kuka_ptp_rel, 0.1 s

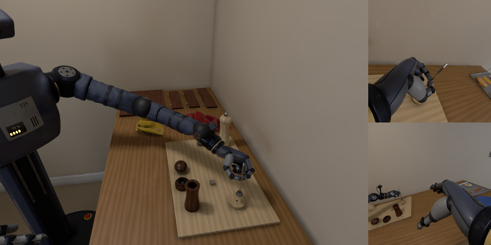R joints 39 60 -18 108 -87 44 -147, 573 -228 1171, 20 81 -56, 93 2 36, 96, tips 15 -12 123, 21 106 124, 4 106 125, -13 107 122, -28 104 102. L joints 62 32 -52 51 62 -24 66, 826 265 988, 51 -70 -50, -81 -59 -1, 0, tips 18 -36 106, 19 -51 108, 7 -43 66, -10 -40 59, -21 -40 54. Torso joints 704. Base. Camera 929 -285 1537, -43 74 -52, 86 50 -1

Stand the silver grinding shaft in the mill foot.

L: SET_ring({ring_x 0.4, ring_y -0.8, ring_z -1.3})
L: SET_little({little_x -0.5, little_y -1.2, little_z -1.2})
